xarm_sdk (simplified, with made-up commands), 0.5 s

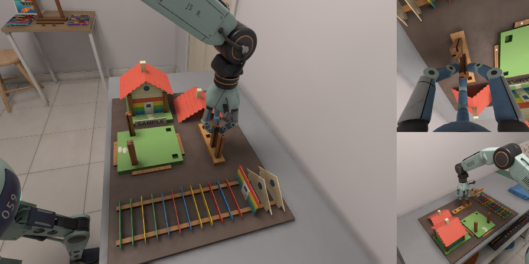R 612 66 915, 0 0 -100, -71 70 0, 17, tips 0 -15 147, 15 9 147, -15 9 147. Base. Camera 409 -334 1320, 25 67 -70, 96 -27 8
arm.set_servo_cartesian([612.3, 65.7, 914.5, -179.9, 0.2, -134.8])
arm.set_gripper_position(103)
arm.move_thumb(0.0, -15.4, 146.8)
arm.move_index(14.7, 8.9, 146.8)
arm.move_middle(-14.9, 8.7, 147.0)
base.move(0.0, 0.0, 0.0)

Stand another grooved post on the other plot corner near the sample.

arm.set_servo_cartesian([610.4, 66.7, 937.2, -180.1, 0.4, -136.3])
arm.set_gripper_position(8)
arm.move_thumb(0.0, -13.0, 145.1)
arm.move_index(10.6, 6.8, 144.1)
arm.move_middle(-9.8, 5.6, 144.2)
